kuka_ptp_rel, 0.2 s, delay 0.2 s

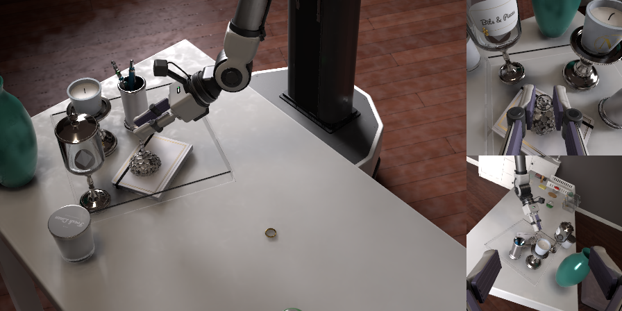R joints 128 8 62 66 -89 40, 673 -114 452, -6 95 -30, 90 18 39, 96. L joints 114 26 93 109 -39 16, 686 319 126, 69 -46 -55, -56 -83 0, 20. Torso joints 667. Camera 1215 1320 1148, -42 -57 -71, -77 63 -5

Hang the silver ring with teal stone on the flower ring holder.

R: PTP_REL {A1 0.04, A2 0.00, A3 0.06, A4 -0.01, A5 0.01, A6 -0.02}
L: PTP_REL {A1 -1.63, A2 -0.58, A3 -1.18, A4 0.61, A5 -0.77, A6 -0.06}
L: GRIP(0.7)
